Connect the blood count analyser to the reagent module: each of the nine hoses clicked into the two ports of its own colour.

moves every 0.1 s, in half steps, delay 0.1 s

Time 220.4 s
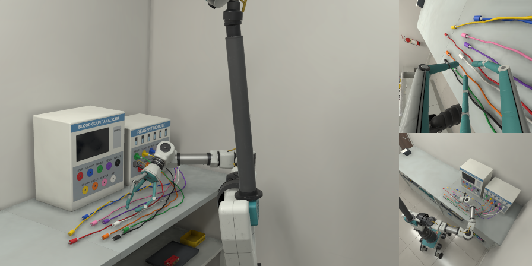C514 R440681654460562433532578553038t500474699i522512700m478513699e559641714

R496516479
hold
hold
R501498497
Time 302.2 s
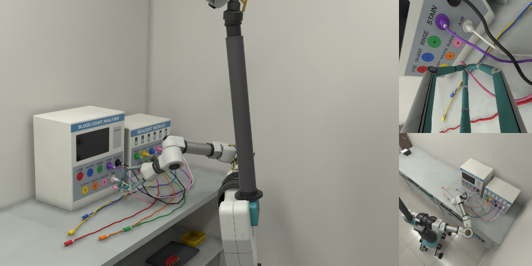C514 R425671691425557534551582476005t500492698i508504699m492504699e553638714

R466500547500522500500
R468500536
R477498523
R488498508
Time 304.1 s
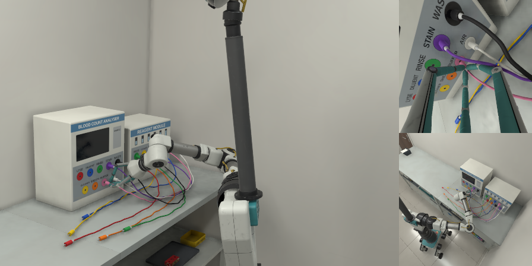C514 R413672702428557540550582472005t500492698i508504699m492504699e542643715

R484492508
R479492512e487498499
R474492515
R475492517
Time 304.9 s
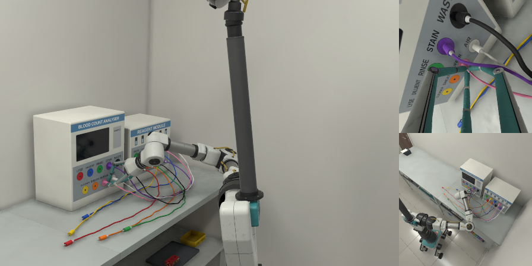C514 R410671704429558540551581471006t500497697i508510699m492510699e539643714

R502504496
R507506493
R511504491
R509502492
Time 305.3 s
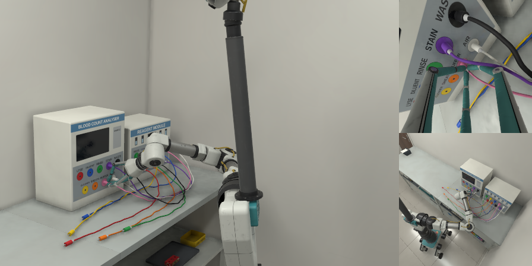C514 R410672703428557540550582472004t500495698i508506699m492506699e540643715

hold
R506498494i486492495
Rt500506498i488494496m511494496
Rt500503499i492497498m507497498
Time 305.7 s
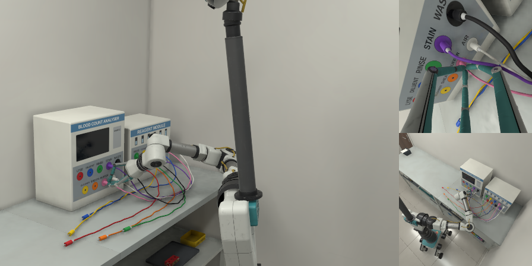C514 R411672703428557540549582472000t500495698i507502698m494502698e541643715

Rt500503499
hold
Ri492497497
Rt500501500i494499498m505499498
R499498498t500493501i502503500m497503500
R502492496t500484502i511509501m488509501
R511482491t500482501i514510501m485510501
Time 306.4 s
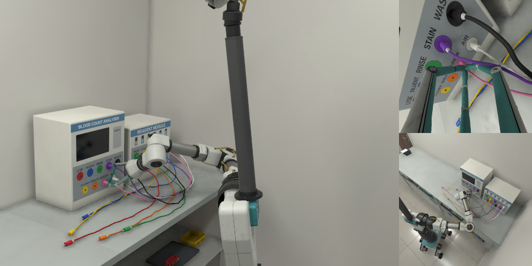C514 R411672703428557540550582472006t500490699i509503698m492503698e541643715

R519470478500494500500i514509501
R524464464499486498500i509506500
R521464452498474497500i506504500
R513466441497462495500
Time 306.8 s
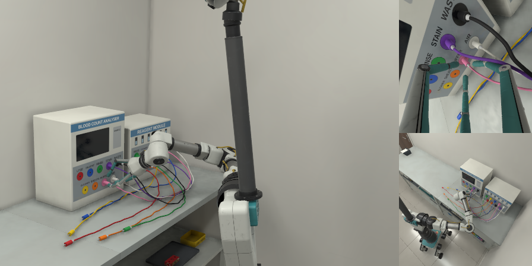C514 R414668698426558535552582475040t500475699i525515700m478512699e544641715

R502468431496454493500i499499500
R493472425496450493500i496498500
R485478423496448493500i496498500
R480484424496448493500
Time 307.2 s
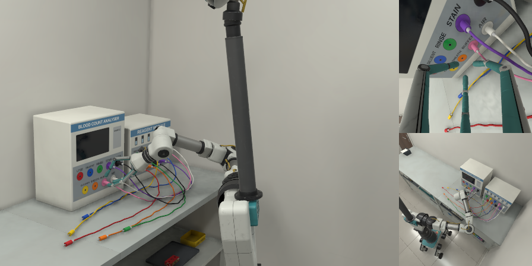C514 R413664685422562514560579488038t500475699i523514700m478512699e546641715

R478488423496448493500i499499500
R475492423496448493500
R473496424496448493500
R472500425494448494500
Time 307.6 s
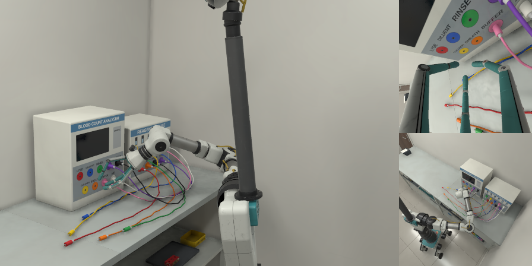C514 R409663672425565490565576504038t500475699i522513700m478512699e540643715

R470502424494450494500
R469506425494450494500e440522492
R469510425496450493500
R467516426496448493500
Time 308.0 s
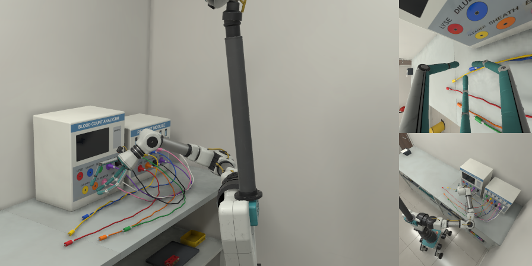C514 R404664659433567468564574520038t500475699i522513700m478512699e530646713

R467522426496448493500
R467528429496448493500
R469536432496450493500
R469542436496450493500
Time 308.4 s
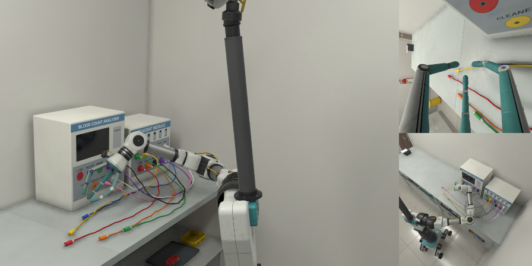C514 R400669646448568449559572536038t500475699i522513700m478512699e516652710

R473550441497456495500
R477556451498468497500
R483554461499480498500
R490550471
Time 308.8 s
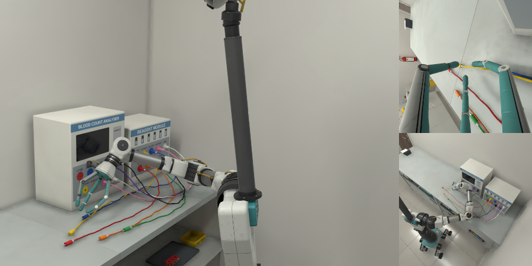C514 R396677638461569439553571546038t500475699i522513700m478512699e507656705

R495544482
R498540489
R501530494
hold
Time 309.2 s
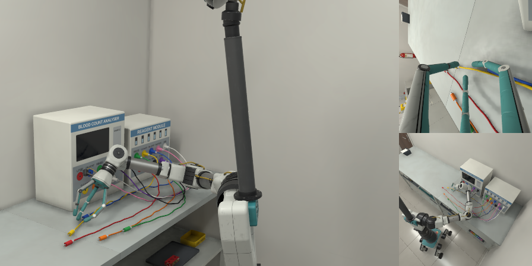C514 R395685635463569437552571547038t500474699i522513700m478512699e505660704

hold
hold
hold
R503504498
R509508499
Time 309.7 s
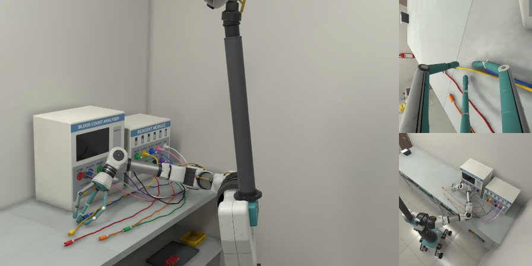C514 R395686635463569437552571547038t500474699i522513700m478512699e505661704

R518508498
R527504497
R535502498
R543500503
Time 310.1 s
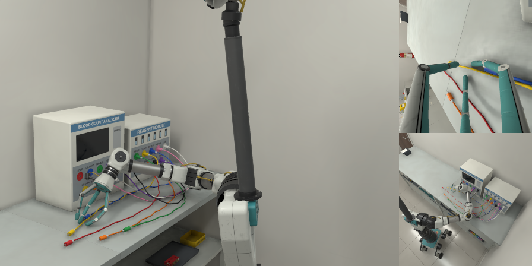C514 R399687635463569438552571547037t500474699i522510699m478512699e508661705

R548500511i499503500
R549500520i500504500
R546498529i500505500
R539498537
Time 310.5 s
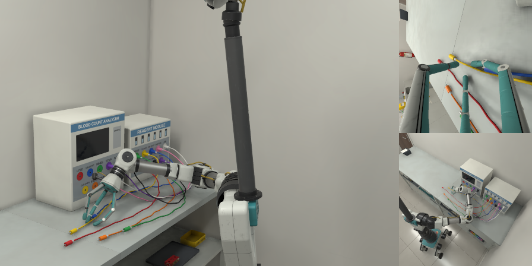C514 R406687638463569438552571548037t500474699i521511699m478512699e516660708

R531498535i501505501
R520496530i501505501
R508484526501500502500i502505501
R496472529501498504500
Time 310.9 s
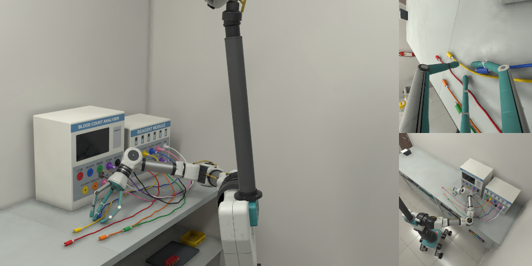C514 R410687644463569438552571547037t500475699i520513699m478512699e521659710

R481468554500494514500i502504501
R469472576499490524500i501499500
R468486582501488526500i500497500
R473494571501490523500
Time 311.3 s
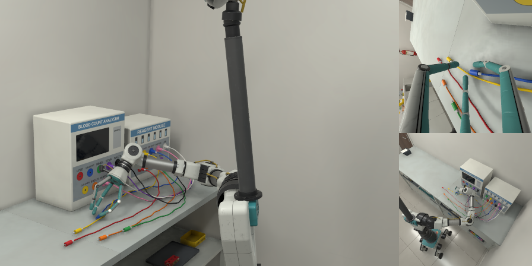C514 R406683654459565436542576549039t500474699i523514700m478512699e522659710

R481498547501492516500
R489500527501496512500
R495498511
hold
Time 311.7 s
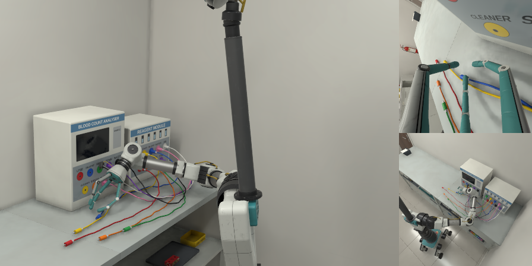C514 R403683660456561434534579551038t500475699i522513700m478512699e522660710

hold
hold
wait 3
R508496490502494499500t500505500i495497499m504498500e497494499
R515494480502488499500t500511500i490494499m509495500e494494499
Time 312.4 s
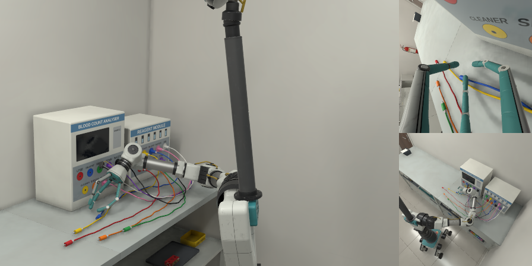C514 R403683661456561434534579551038t500475699i522513700m478512699e522660710

R527496465502478499500t500511500i490494500m510494500e488500496
R533500456500472500500t500501500i499499500m502499500
R531506460500474500500t500505499i493496498m507496498
R523508470500480500500t500504500i497498500m503498500
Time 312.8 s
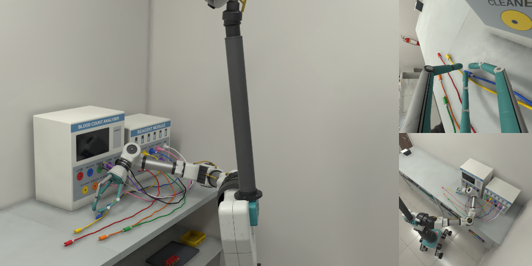C514 R408683655465562430527579556016t500485699i513507699m488507699e520660709

R514508481500488500500t500503499i496498499m504498499
R508508490500492500500t500500501i501501501m499501501
R504508495t500502500i498499500m502499500
R501506497t500506498i493496498m507496498
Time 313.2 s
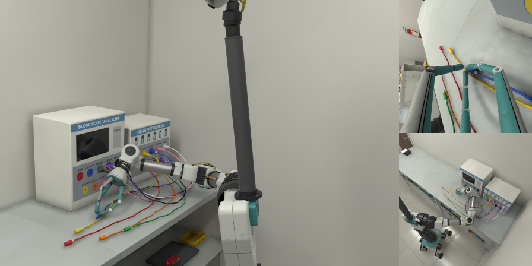C514 R410685652469562428524579557010t500488699i510506699m490506699e519661709

R501506497t500501500i499499500m501499500
R501508497t500497501i503502501m497502501
R501508497
R502508499
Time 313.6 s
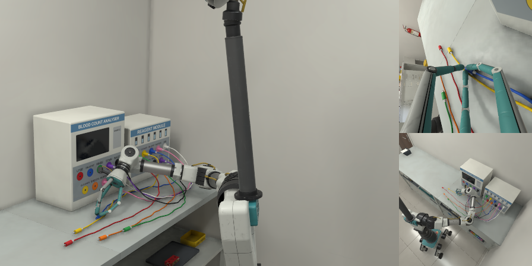C514 R410686652469562428524579557007t500489699i508505699m491505699e519661709

R499504498500502500500
R494504499502504499500m500501501
R489502498502508499500i500501501
R483500497500512500500
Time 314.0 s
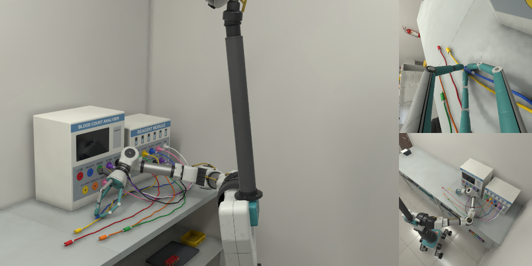C514 R409687653468562428525578557010t500488699i510505699m489505700e519662709

R476498497500516500500
R472498497500520500500
R469498497500520500500i500502500
R471498496500520500500m503502499
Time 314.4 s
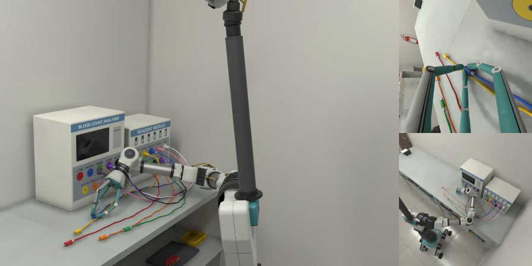C514 R404687653462562432531578554010t500488699i510505700m489505700e519662709

R479498497
R489498498501508502500
R496498498m503502500
hold
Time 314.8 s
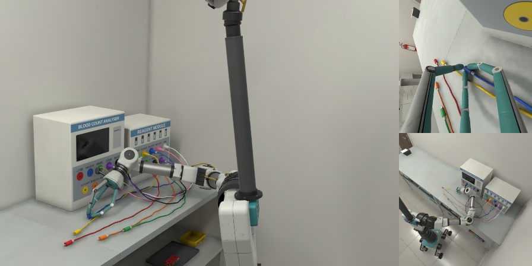C514 R401687653458562434534578552011t500488699i510505700m489505699e519662709

hold
R509490513500502500500t500497500i503504500m500504499
R520480530t500491500i509507500m495508499
R530474545t500487500i514510500m488511500
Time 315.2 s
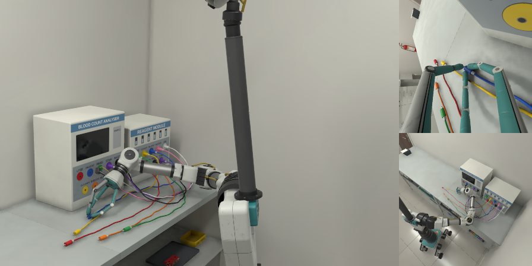C514 R402687655457562434534578552019t500484699i514509700m488509699e520661709

R535472549i510506500m489506500
R528480539i503501500m494500500
R519488525i499498500
hold
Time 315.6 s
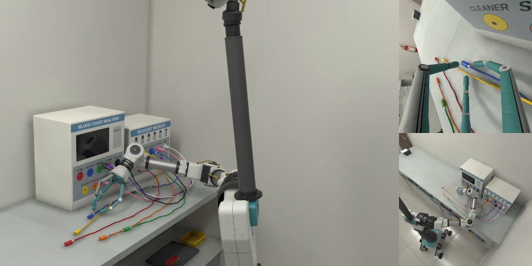C514 R406683662457562434534579552039t500475699i523514700m478514699e525659711

hold
hold
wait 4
R496494486t500505500i495497500m504498500
R489494476498498501500t500511500i490494500m509495500
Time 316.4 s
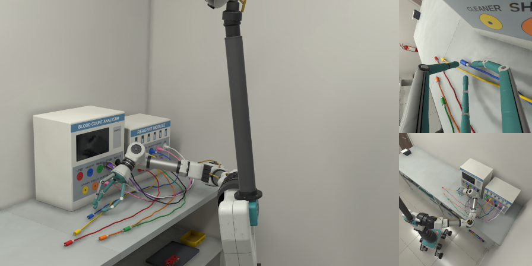C514 R407683662457562434534579552038t500475699i522513699m478513699e525658711

R478494460498496501500t500511500i490494500m509494500
R471498450500494500500t500505500i496497500m508495500
R473502453t500504500i497498500m503498500
R481504465500496500500t500501500i499500500m499500500
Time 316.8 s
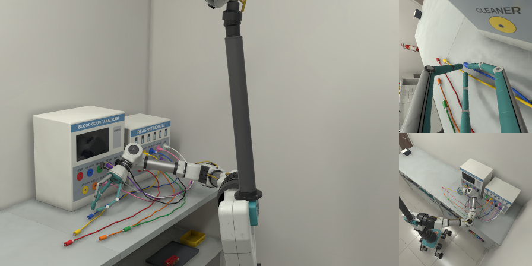C514 R403683656458561433533579552014t500486699i512507700m488507699e519660709

R491508479t500505499i493496498m504498499
R498508489t500501500i499500500m501499500
R499508496t500502499i497499499m502499499
R501506497t500499501i502501501m500500501
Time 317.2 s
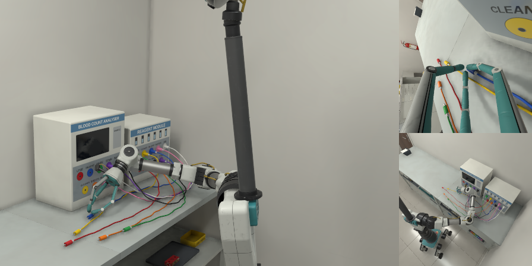C514 R401684653459561432532579552007t500490699i508504699m490505699e518661708

R501506497
R502508496
R503510498
R502508499
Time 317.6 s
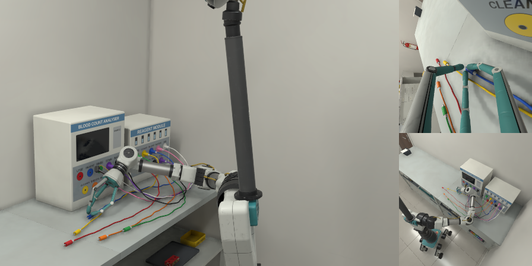C514 R401686653459561432532579552009t500489700i509505699m490505699e518662708

R499504498
R496502498
R491500497500502500500i500501500
R488500496500504500500
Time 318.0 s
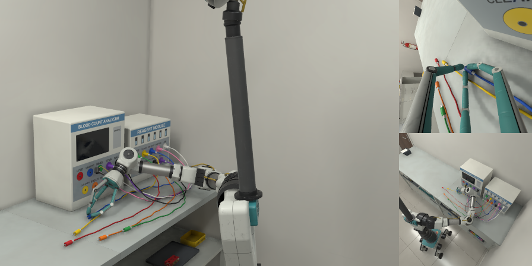C514 R401687653459561432532579552009t500489700i510505699m490505700e517663708

R483498497500506500500
R481498496500506500500m501501500
R483498497i500502500
hold
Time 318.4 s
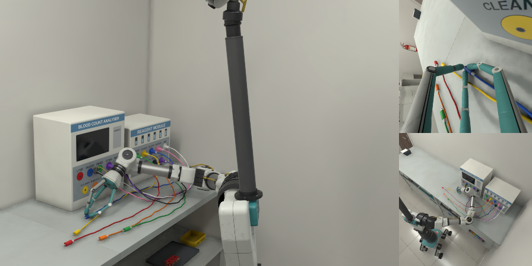C514 R398687653457561433534579551009t500489700i510505699m490505700e516663707

Rm501501500
hold
hold
R512490514t500495500i505504501m496505500
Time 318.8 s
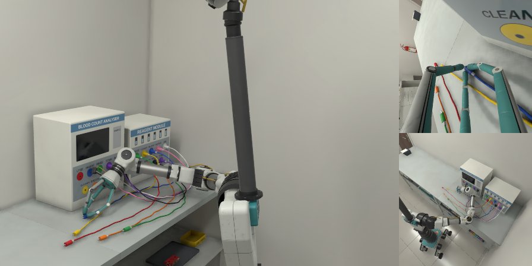C514 R397687653457561434534579551010t500489700i510506699m490505700e515663707

R521482532503502501500t500489500i512507501m490508500
R531476547t500487500i514508500m486510499
R533474550i507504500m492504500
R527480540i502500499m498500500
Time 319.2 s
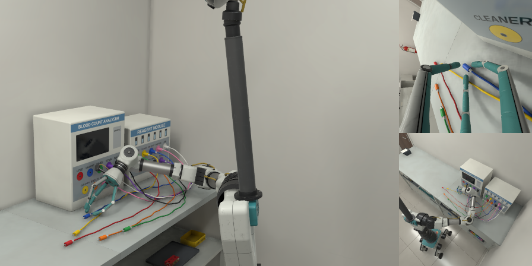C514 R400685658456562435534579551038t500476700i522513700m478514699e518662708

R518486527i499499500
R509492511
hold
hold
